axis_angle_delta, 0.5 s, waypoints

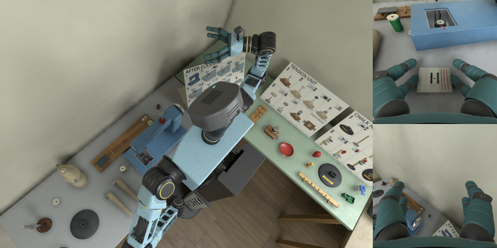R 302 -266 614, 78 56 -28, 61 -79 10, 112, tips 19 -66 131, 19 66 131, -19 66 131, -19 -66 131. L 134 187 23, 80 -16 -57, -19 -98 0, 64, tips 19 40 124, 19 -40 124, -19 -40 124, -19 40 124. Base. Camera -2 308 1290, 18 -35 -92, -73 -68 12

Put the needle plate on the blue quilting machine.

right position: 0.0 0.0 0.0
left position: 0.0 0.0 -0.5; rotation: -0.99 0.11 0.13 0.2; gripper: 4.8; thumb: 0.0 -0.9 -1.0; index: 0.0 0.9 -0.9; middle: 0.0 0.4 -0.5; ring: 0.0 -0.4 -0.5
base: 0.0 0.0 0.0
